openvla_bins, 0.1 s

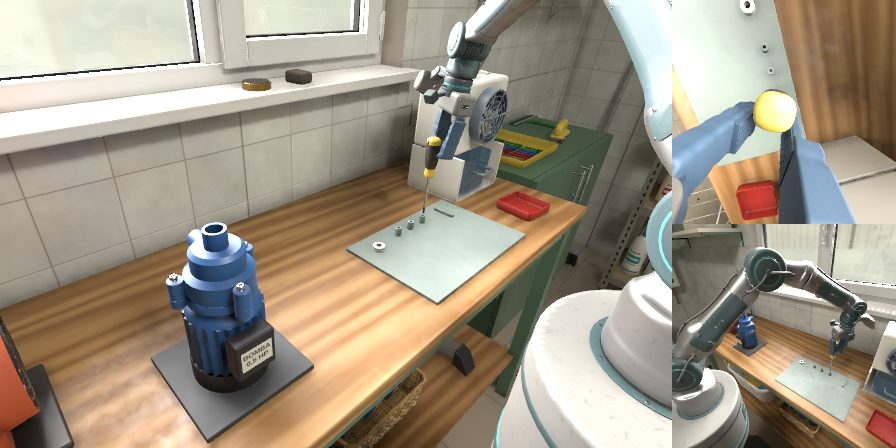R 252 -181 996, -16 86 49, -21 -51 83, 30. Base. Camera 539, 3 -86 -50

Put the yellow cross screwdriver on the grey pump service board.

128 130 129 128 128 128 0 128 128 128
